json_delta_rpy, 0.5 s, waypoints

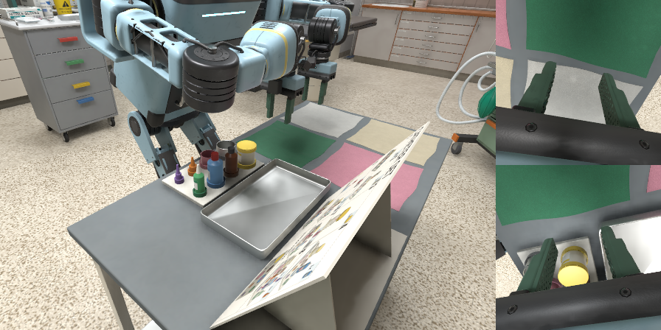R 351 18 141, -1 -1 -100, 100 -1 -1, 50. L 353 221 140, 1 0 -100, -100 1 -1, 49. Base. Camera 760 -653 472, -51 67 -54, 78 62 3

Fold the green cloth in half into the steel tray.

{"right": {"position": {"x": -0.4, "y": -0.8, "z": 0.3}, "rotation": {"roll": 0.6, "pitch": 0.2, "yaw": -0.4}}, "left": {"position": {"x": -0.7, "y": -1.1, "z": 0.5}, "rotation": {"roll": 0.1, "pitch": 0.0, "yaw": 0.0}}, "base": {"forward": 14.0, "left": 18.4, "turn_left": 0.1}}
